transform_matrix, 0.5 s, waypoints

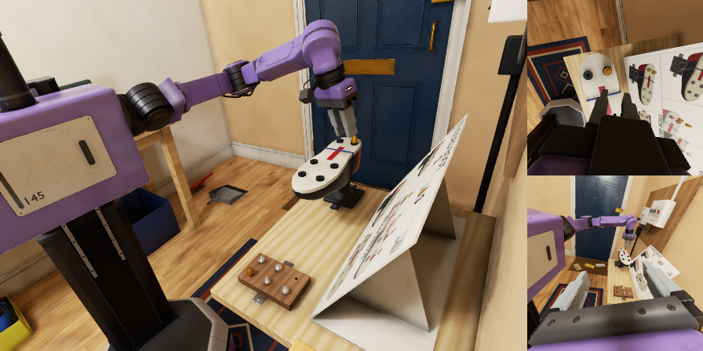R 364 -90 1173, -6 99 -15, 90 12 41, 94. L 457 549 1001, 20 15 -97, 96 -24 16, 26. Camera 827 -36 1293, -67 55 -50, 69 71 -14
right matrix: -0.422 0.905 -0.058 0.364 0.116 0.117 0.986 -0.090 0.899 0.410 -0.155 1.173; gripper: 0.094
left matrix: 0.210 0.958 0.196 0.457 0.958 -0.241 0.154 0.549 0.194 0.155 -0.969 1.001; gripper: 0.026

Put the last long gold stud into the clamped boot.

right matrix: -0.422 0.905 -0.057 0.364 0.116 0.116 0.986 -0.090 0.899 0.410 -0.154 1.174
left matrix: 0.243 0.863 0.443 0.457 0.944 -0.317 0.098 0.331 0.225 0.394 -0.891 1.006
